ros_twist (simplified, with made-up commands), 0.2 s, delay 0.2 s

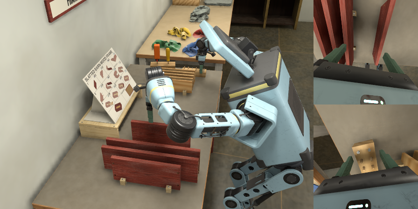R 503 -675 53, 0 0 -100, -14 99 0, 79. L 498 257 268, 1 -1 -100, 0 -100 1, 110. Base. Camera 19 1383 1117, 32 -77 -55, -93 -36 -3

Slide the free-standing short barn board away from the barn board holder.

right_twist: {linear: {x: -0.024, y: 0.023, z: 0.128}, angular: {x: 0.00, y: 0.00, z: 0.00}}
right_gripper: {position: 0.079}
left_twist: {linear: {x: 0.000, y: 0.000, z: 0.000}, angular: {x: 0.00, y: 0.00, z: 0.00}}
left_gripper: {position: 0.110}
cmd_vel: {linear: {x: 0.000, y: 0.000}, angular: {z: 0.00}}
